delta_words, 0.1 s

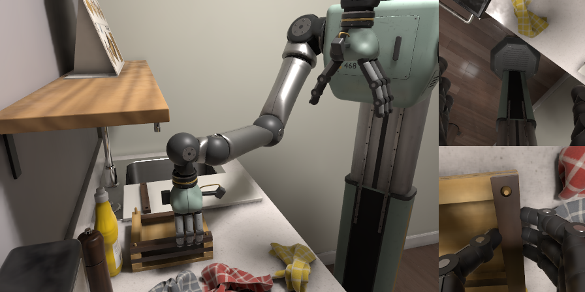R -85 480 677, 0 100 -1, 22 -1 -97, 18, tips 0 -19 145, 23 16 146, 0 16 147, -23 17 146. L 266 138 656, 0 100 0, -70 0 71, 126, tips 0 76 145, 23 -74 147, 0 -74 147, -23 -74 147. Base. Camera 1465, 0 33 94, 100 1 0

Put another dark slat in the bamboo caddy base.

R down 3 close 15t500526487i500485494m500484493r500484494 L right 0 tipaway 0 B500500500
